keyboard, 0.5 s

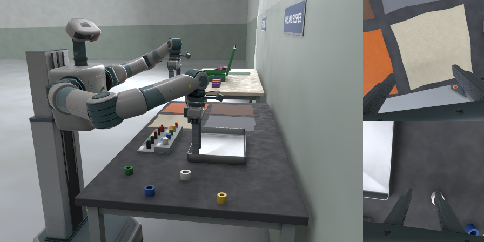R 51 432 1132, 0 100 0, -17 0 -99, 50. L -42 344 1912, 0 100 0, -26 0 -96, 128. Base. Camera 534, 0 28 96, 100 1 0

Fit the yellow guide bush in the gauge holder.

R> d36 s110
